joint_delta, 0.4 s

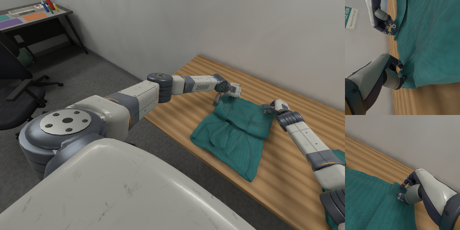R joints 61 14 -75 43 24 -20 63, 805 -86 24, 36 26 -90, 93 1 37, 5, tips 15 32 124, 16 62 125, 7 44 74, -10 40 66, -21 39 60. L joints 64 19 -80 47 77 -22 -58, 786 125 17, 58 20 -79, -36 93 -3, 0, tips 16 -41 121, 23 -54 122, 7 -43 69, -10 -40 61, -21 -39 55. Torso joints 708. Base. Head 39 54. Camera 106 46 610, 46 37 -81, 63 -78 0

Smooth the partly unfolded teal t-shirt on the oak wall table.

R500500500500499500500501t500499499i500499500m500500500r500500500l500501500 L465525553518594534396500t503476489i498523488m500500495r500499496l500500497 B500500500
